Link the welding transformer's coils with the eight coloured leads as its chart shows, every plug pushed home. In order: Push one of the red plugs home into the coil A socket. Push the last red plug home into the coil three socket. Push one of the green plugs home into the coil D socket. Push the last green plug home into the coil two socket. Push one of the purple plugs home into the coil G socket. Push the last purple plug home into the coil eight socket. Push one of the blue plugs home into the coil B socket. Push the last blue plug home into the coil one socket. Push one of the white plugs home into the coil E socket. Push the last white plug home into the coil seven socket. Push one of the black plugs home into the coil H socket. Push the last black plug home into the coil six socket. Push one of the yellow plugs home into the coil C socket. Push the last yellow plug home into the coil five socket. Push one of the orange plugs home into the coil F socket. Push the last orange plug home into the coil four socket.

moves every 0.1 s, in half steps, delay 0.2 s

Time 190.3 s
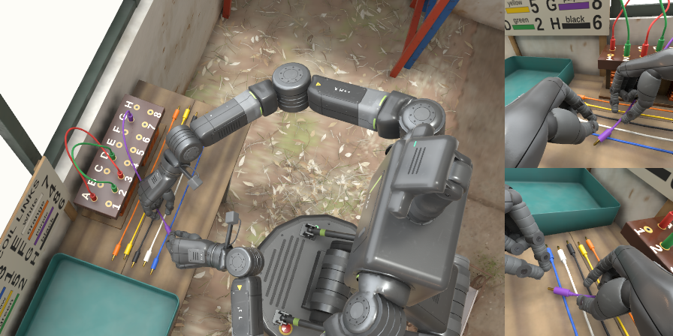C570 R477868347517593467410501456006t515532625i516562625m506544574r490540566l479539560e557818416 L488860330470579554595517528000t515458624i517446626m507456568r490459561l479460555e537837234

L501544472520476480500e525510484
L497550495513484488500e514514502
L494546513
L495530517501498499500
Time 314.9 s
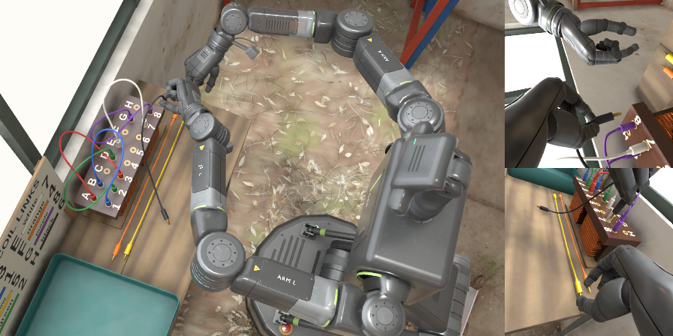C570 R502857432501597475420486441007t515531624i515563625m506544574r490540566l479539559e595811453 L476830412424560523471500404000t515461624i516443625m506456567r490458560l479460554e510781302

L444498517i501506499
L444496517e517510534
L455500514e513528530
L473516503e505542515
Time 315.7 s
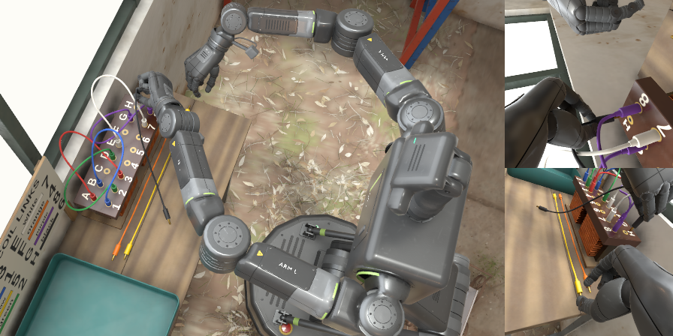C570 R501857432501597475420486441007t515531624i515563625m506544574r490540566l479539559e595810453 L460834416424560523470499404000t515461624i516443626m506456567r490458560l479460554e513788309

hold
hold
hold
hold
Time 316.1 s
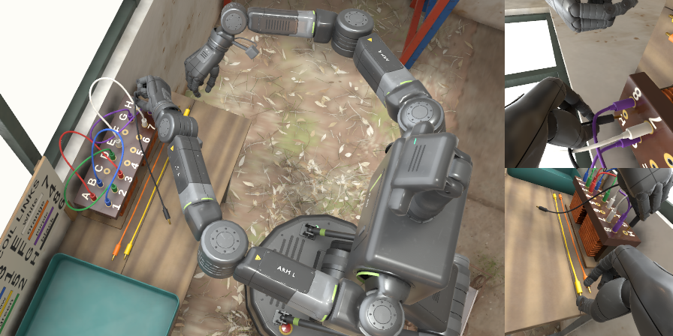C570 R502857432501597475420486441007t515531624i515563625m506544574r490540566l479539559e595810453 L460834415424560523470500404000t515461624i516443626m506456567r490458560l479460554e512788308

L501502493507500498500
L500504492512500495500
L500508492511500497500
L501506496
R501496499 L504510498
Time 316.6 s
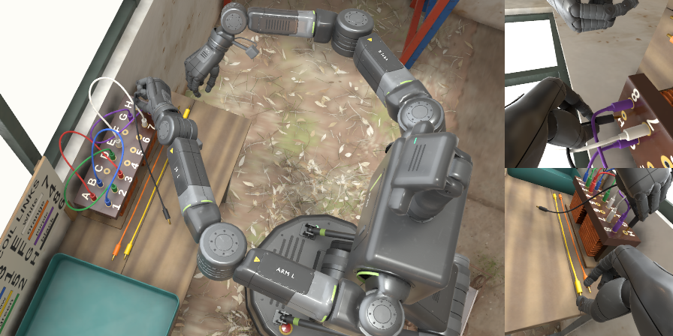C570 R502857432501597475420486441007t515531624i515563625m506544574r490540566l479539559e595810453 L460835414425561526471505405000t515461624i516443626m506456567r490458560l479460554e511791306

L503508497
L503504497
hold
Lt501493498i501508497r499500499l500499499
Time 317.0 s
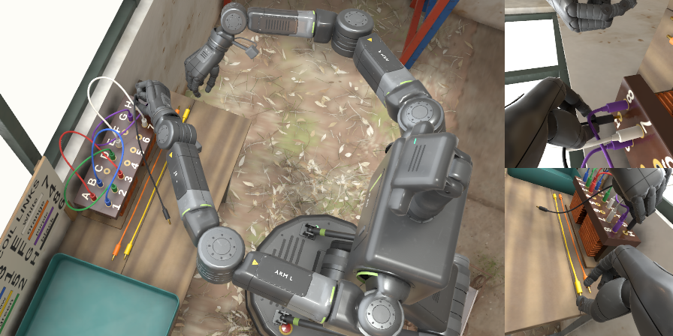C570 R502857432501597475421486441007t515531624i515563625m506544574r490540566l479539559e595810453 L460837414425560527470506405000t515461624i516443626m506456567r490458560l479460554e512792305

Lt501492498i501509497m500500499r499500498
Lt501491497i502510496m500499498r500499498l500499498
Lt501490497i502511496m500500497r500499498
Lt501488496i502513495m500499498
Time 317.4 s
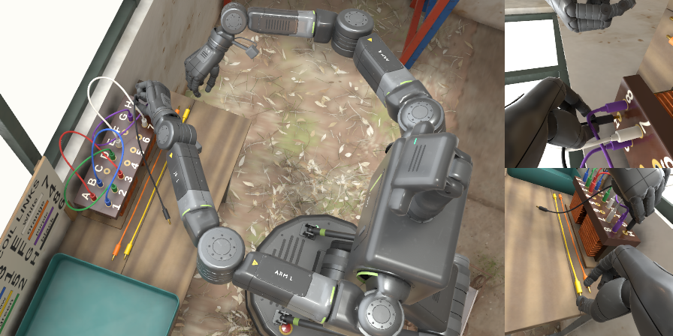C570 R502857432501597475420486441007t515531624i515563625m506544574r490540566l479539559e595810453 L460837414425560527470506405000t515461624i516444626m506456566r490458558l478459553e512792305

L500502497497500500500t502481493i503519492m500500499
L497506497494500500500t502479492i504521491m500500499
L497508497492500500500m500500499r500499499l500499499
L500512497492500500500
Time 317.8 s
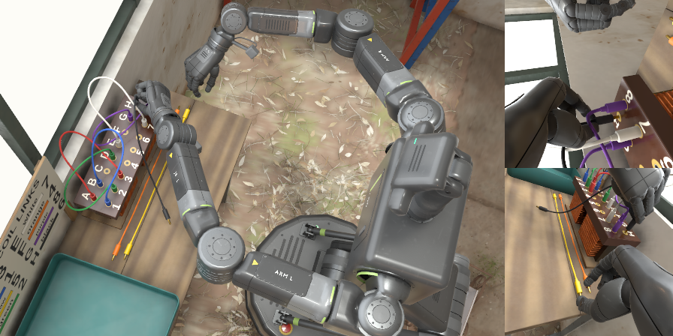C570 R502857432501597475420486441007t515531624i515563625m506544574r490540566l479539559e595810453 L460837414425560527470505405000t515460624i516444625m506455564r490457557l478459552e512792306

L500518494493500499500
L498522490e501522501
L499522489
L501526487
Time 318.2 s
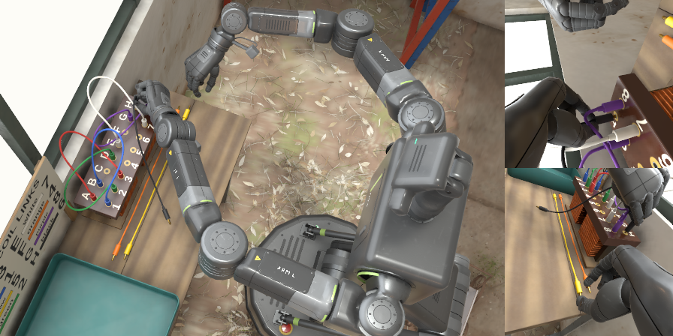C570 R502857432501597475420486441007t515531624i515563625m506544574r490540566l479539559e595810453 L459839414425561524470501405000t515459624i516443626m506455563r490457556l478458551e512792308

L498524490
L497524495
L498524496496498499500
hold
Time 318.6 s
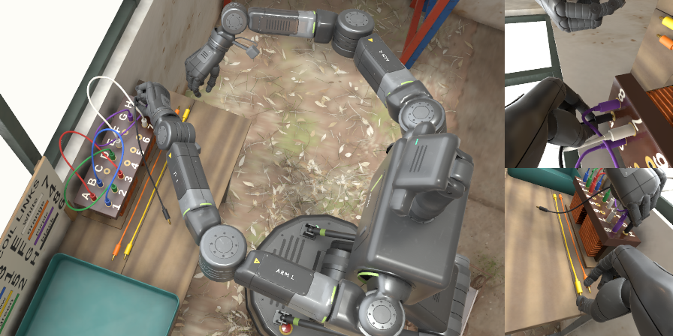C570 R502857432501597475420486441007t515531624i515563625m506544574r490540566l479539559e595810453 L459840413425561525470502405000t514459624i516443626m506455563r490457556l478458551e512794307

hold
hold
L501506496i504523490
L503496497t502485494i503518493m500500501r500501501l501501501
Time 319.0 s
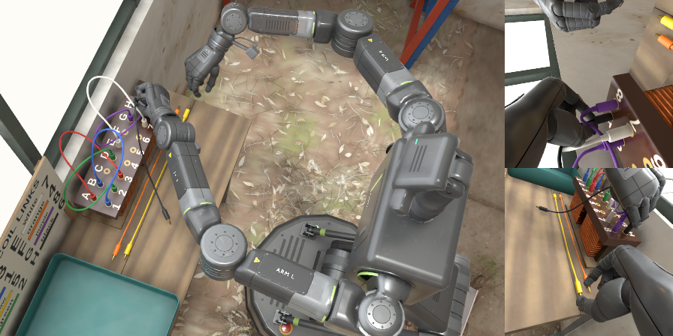C570 R502857432501597475421486441007t515531624i515563625m506544574r490540566l479539559e595810453 L459841414425561525470501405000t514459624i516443626m506455563r490457556l478458551e513794308

L503496497t501497498i501507497m500500502r500502504l501503503
L505492497t500507500i499497499m500503508r500501506l501502507
L514470494t500509501i499495500m500501509r500501504l500501504
L522442490t500509501i499494500l500500502
